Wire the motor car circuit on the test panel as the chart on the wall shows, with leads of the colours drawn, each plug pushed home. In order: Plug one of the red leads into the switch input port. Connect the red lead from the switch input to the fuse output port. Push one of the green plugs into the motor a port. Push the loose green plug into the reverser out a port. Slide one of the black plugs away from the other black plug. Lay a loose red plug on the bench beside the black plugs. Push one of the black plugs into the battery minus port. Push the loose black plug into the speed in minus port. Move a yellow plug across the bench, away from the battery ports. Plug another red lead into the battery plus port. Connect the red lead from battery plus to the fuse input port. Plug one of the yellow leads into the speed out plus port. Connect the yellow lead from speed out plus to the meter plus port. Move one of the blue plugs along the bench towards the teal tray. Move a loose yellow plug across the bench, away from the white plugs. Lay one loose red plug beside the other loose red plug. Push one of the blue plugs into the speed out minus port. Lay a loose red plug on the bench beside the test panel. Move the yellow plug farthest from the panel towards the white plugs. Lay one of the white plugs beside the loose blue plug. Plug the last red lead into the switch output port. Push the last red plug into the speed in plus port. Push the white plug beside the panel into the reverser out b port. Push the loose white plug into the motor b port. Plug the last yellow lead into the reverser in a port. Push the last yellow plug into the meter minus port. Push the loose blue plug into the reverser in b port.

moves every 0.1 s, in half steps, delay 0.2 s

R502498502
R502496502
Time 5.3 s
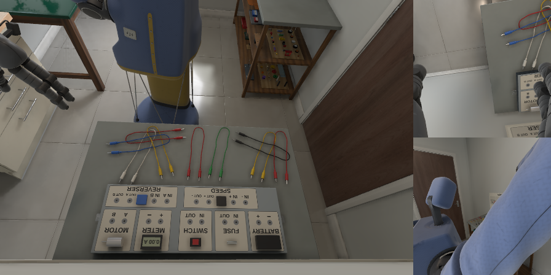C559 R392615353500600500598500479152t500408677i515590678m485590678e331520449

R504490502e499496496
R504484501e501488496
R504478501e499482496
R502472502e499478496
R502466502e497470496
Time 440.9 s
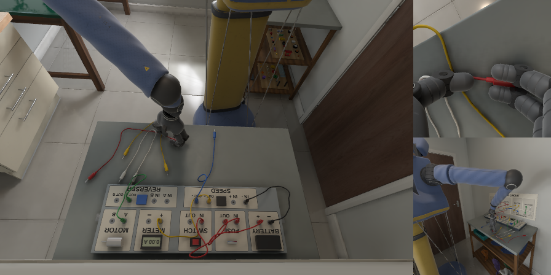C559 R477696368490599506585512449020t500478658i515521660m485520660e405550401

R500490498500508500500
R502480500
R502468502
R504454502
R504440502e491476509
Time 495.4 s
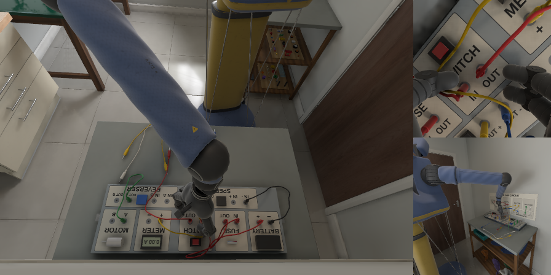C559 R504682283488597478436510576059t500457661i515535661m485541662e442545365

R512432520
R510434519
R510440515
R509448511
R505470509
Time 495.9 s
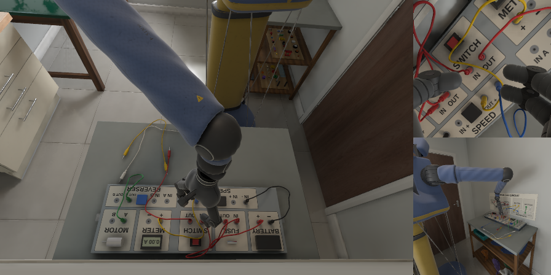C559 R507666288488597477436510576051t500463660i515535662m485536662e438536367

hold
hold
hold
R488496529t500504499i500496498m500496498
R472494557502500500500t500512499i500488498m500488498
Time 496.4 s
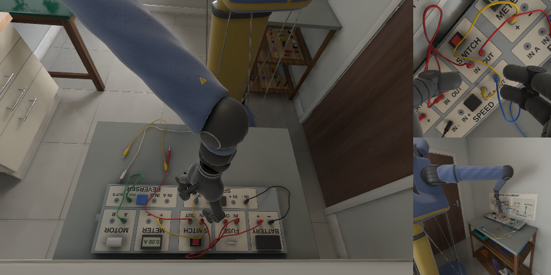C559 R508659289488597478436510576051t500463660i515535662m485536662e437534367

R458494579512498498500e449492538
R450494590523494495500i500489500m500490500
R448496594529492492500t500504500i500495500m500495500
R445498598534490490500t500502500i500497500m500497500
R445500600538488489500m500498500e456500541
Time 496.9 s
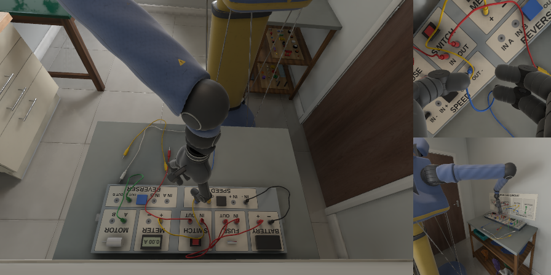C559 R499658305490598486435504576028t500474659i515524660m485524660e426532375

R445504600538490489500t500499500m500499500e468482530
R447518596538490489500t500501499i500497499m500497499
R452536589536490487500t500502500i500499500m500499500e484512514
R461570568534490486500t500503499i500498499m500498499e507530493
R475586541528492487500t500502500i500501500m500501500
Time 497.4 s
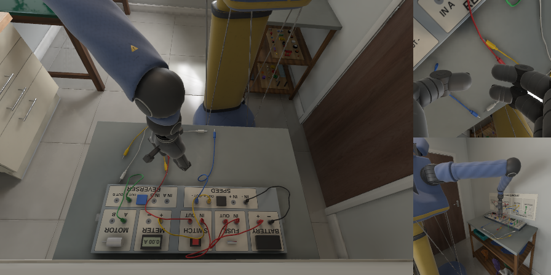C559 R484660332500599517427488567023t500475658i515520660m485520660e414530387

R489590525519496492500
R494584517510498497500i500501501m500501501
R499564510
R499548508
R499526504
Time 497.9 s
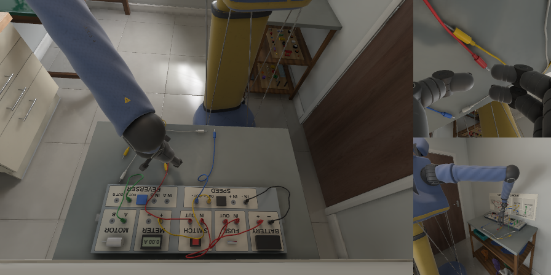C559 R477681343506592538422481559020t500478658i515520659m485520660e419540383

hold
hold
hold
hold
hold
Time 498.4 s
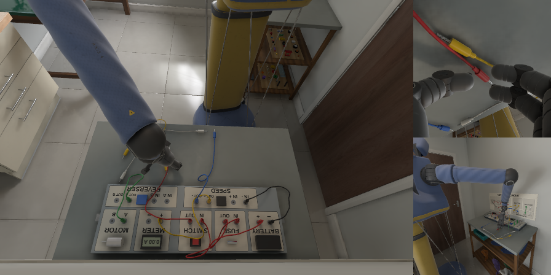C559 R477690344506592538422481559020t500478658i515521660m485520660e420544382

R503498504
R505500507
R505502509
R507504511
R507504511500498500500
R507504511
R507504511
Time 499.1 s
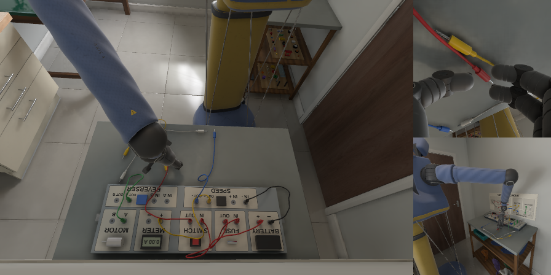C559 R478691345506592538422481559020t500478658i515521660m485520660e420545382

R507504509
R505502509
R505502511
R505504509
R505506507
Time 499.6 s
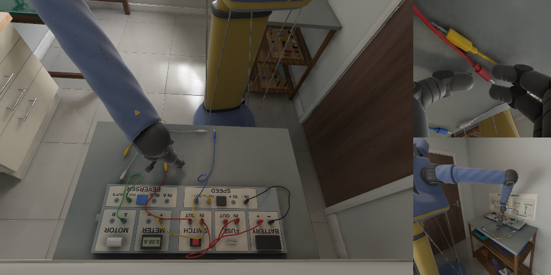C559 R479693347506592538421481558020t500478658i515521660m485520660e421546382

R503506506
R503506506
R503508506
R503508506
R502496502t500499501
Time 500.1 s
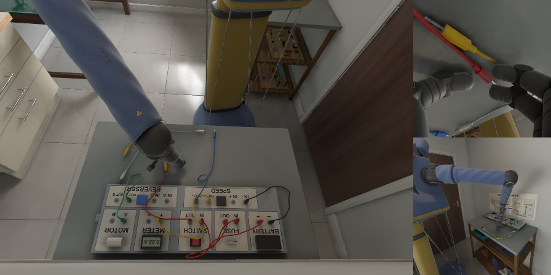C559 R480695349506592538421481558020t500478658i515521660m485520660e421547382

hold
hold
hold
hold
hold
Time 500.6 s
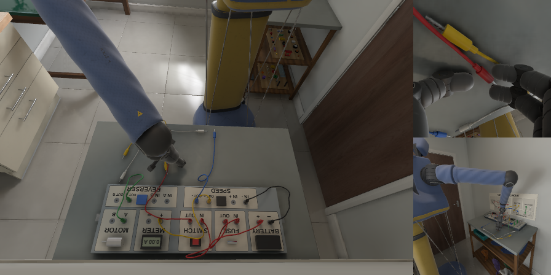C559 R480696349506592538421481559020t500478658i515521660m485520660e421547382

hold
hold
hold
Rt500504501i500495500m500495500
R500498502
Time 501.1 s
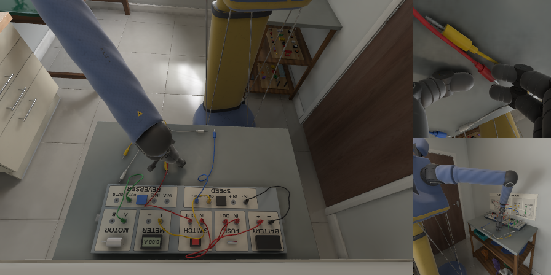C559 R480696349506592538421481559020t500478658i515521660m485520660e421547382

Rt500504500i500495500m500495500
Rt500504500i500495500m500495500
Ri500495500m500495500
Rt500504500i500499500m500495500
Rt500504500m500495500
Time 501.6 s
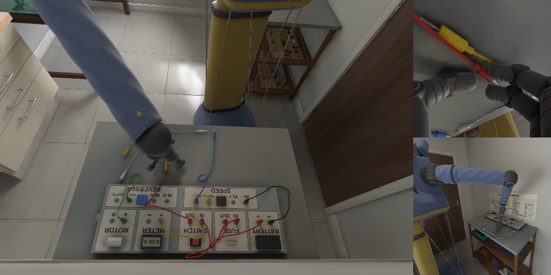C559 R480696349506592538421481559010t500483659i515517661m485515660e421547382

Rt500504500m500495500
Rt500504500m500495500
Rt500504500m500494500
Rt500504500
Rt500502498i500496498m500498498
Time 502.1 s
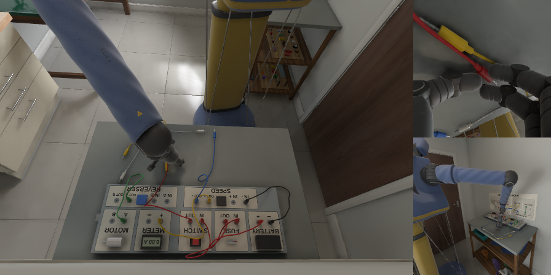C559 R480696349506592538421481559001t500489659i515517661m485507661e421547382

Rt500506495i500492497m500495496
Rt500509494i500490496m500493495
Rt500509494i500490496m500493496
hold
Ri500490496
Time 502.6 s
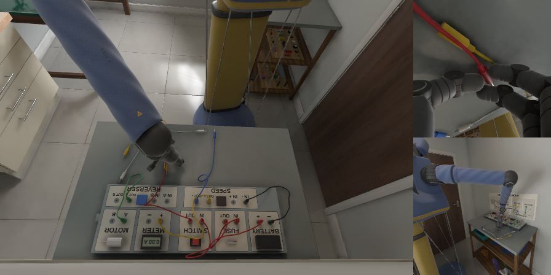C559 R480696349506592538421481559000t500491658i515516660m485503659e421547382

R502490500
R502482500
R502474498
R502466496
R502458496
